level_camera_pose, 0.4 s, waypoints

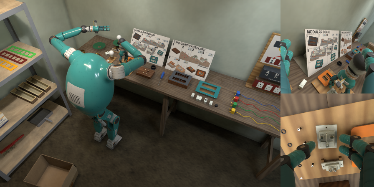R -177 1294 1662, 0 100 0, 58 0 81, 43, tips 0 -31 146, 12 30 147, -12 29 146. L -320 1007 1815, 98 7 16, 18 -35 -92, 126, tips 0 75 145, 12 -74 147, -12 -74 147. Base. Camera 2171, 0 73 68, 100 0 0
R456824666500600500558500581043t500500500i500500500m500500500 L420752704598507516518465408126t500500500i500500500m500500500 B500500500

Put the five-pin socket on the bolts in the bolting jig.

R456830665500600501559499581043i500499500 Lt500500501
